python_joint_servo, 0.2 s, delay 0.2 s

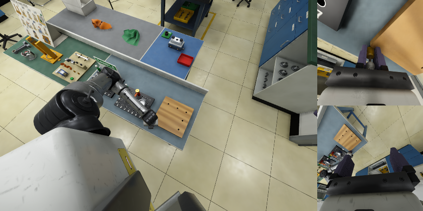R joints 117 29 -98 84 113 -98 55, 555 -146 565, 0 0 -100, 0 -100 0, 94. L joints 22 51 -81 123 29 -77 -45, 231 206 14, 0 0 -100, 85 -53 0, 19. Torso joints 490. Base. Head 57 69. Camera 190 47 793, 19 30 -93, 84 -54 0
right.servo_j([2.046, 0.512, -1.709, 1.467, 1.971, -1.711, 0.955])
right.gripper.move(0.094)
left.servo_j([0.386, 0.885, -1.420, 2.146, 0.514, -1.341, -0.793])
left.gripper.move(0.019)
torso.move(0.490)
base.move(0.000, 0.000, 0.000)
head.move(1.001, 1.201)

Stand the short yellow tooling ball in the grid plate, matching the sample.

right.servo_j([2.045, 0.511, -1.709, 1.469, 1.972, -1.710, 0.957])
left.servo_j([0.397, 1.010, -1.398, 2.301, 0.552, -1.375, -0.783])
left.gripper.move(0.000)
head.move(0.999, 1.201)
